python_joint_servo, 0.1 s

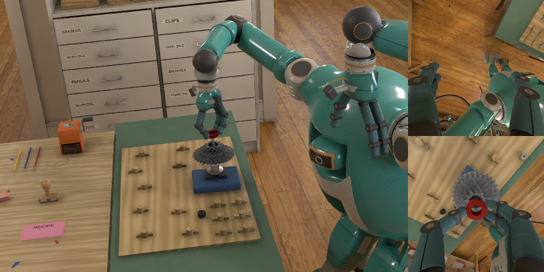R joints 87 105 -54 131 110 -90 -149, 340 -328 200, -2 -1 -100, -94 -34 2, 32, tips 0 -25 145, 12 25 146, -12 24 146. L joints 29 137 28 96 -36 112 -56, 302 320 470, 0 0 -100, 0 -100 0, 126, tips 0 75 145, 12 -74 147, -12 -74 147. Torso joints 435. Base. Camera 1024 1226 1092, -34 -81 -47, -90 42 -7
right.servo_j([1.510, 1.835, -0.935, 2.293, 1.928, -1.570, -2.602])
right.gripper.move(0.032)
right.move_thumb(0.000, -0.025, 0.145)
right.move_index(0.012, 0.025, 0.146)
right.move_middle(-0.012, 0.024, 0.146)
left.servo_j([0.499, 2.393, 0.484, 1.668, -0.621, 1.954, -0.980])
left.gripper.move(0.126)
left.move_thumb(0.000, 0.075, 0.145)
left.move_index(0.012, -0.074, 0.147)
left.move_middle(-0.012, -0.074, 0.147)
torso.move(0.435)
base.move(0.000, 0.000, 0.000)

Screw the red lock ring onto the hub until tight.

right.servo_j([1.469, 1.829, -0.956, 2.311, 1.882, -1.523, -2.622])
right.gripper.move(0.017)
right.move_thumb(0.000, -0.015, 0.142)
right.move_index(0.012, 0.016, 0.144)
right.move_middle(-0.012, 0.016, 0.144)
